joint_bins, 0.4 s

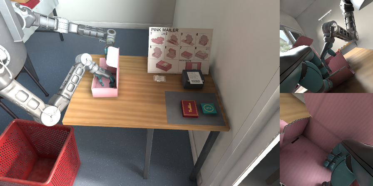R joints 22 7 -50 105 -10 -93 56, 489 7 17, 2 1 -100, 99 -13 2, 32, tips 6 23 123, 21 69 125, 4 72 125, -12 73 122. L joints 42 42 -48 58 138 -91 -104, 516 235 43, -11 -67 -74, 13 73 -68, 0, tips 15 -38 124, 19 -50 125, 5 -51 125, -13 -50 121. Torso joints 296. Base. Camera 489 -960 861, 16 70 -70, 98 -20 2

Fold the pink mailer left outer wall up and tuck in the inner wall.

128 128 128 129 128 128 128 91 128 128 128 128 128 128 128 128 128 128 128 128 136 144 113 167 110 157 151 0 128 128 128 128 128 128 128 128 128 128 128 128 127 128 128 128
